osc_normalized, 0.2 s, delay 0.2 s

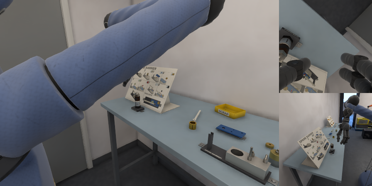R 646 200 194, 19 34 -92, -55 81 19, 54, tips 0 -39 177, 15 37 178, -15 37 178. Base. Camera 141 -574 389, 63 72 -28, 74 -67 -3

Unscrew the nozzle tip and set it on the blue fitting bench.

[0.141, -0.106, -0.027, -0.076, 0.169, -0.474, 0.29, 0.000, 0.000, 0.000, 0.000, 0.000, 0.000, 0.000, 0.000, 0.000, 0.000, 0.000, 0.000]
